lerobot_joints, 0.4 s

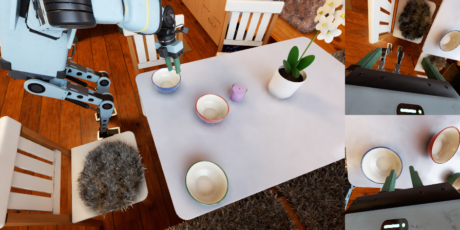R joints -5 126 22 112 94 -65 13, 495 -429 878, 14 -23 -96, 48 -83 27, 36. L joints 149 1 -86 84 -64 97 -95, 427 -72 1056, 0 0 -100, 0 -100 0, 110. Torso joints 332. Camera 304 -981 1391, 18 53 -83, 95 -32 0
{"right_j1.pos": -5.0, "right_j2.pos": 125.8, "right_j3.pos": 22.4, "right_j4.pos": 111.5, "right_j5.pos": 93.7, "right_j6.pos": -64.8, "right_j7.pos": 12.5, "right_grip.pos": 33, "left_j1.pos": 148.7, "left_j2.pos": 1.2, "left_j3.pos": -86.1, "left_j4.pos": 83.9, "left_j5.pos": -63.9, "left_j6.pos": 96.7, "left_j7.pos": -94.7, "left_grip.pos": 100, "t1.pos": 331.8}

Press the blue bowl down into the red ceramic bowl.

{"right_j1.pos": -5.3, "right_j2.pos": 131.5, "right_j3.pos": 25.2, "right_j4.pos": 125.6, "right_j5.pos": 91.5, "right_j6.pos": -63.8, "right_j7.pos": 30.9, "right_grip.pos": 40, "left_j1.pos": 148.6, "left_j2.pos": 1.2, "left_j3.pos": -86.1, "left_j4.pos": 83.9, "left_j5.pos": -64.0, "left_j6.pos": 96.7, "left_j7.pos": -94.7, "left_grip.pos": 100, "t1.pos": 331.8}
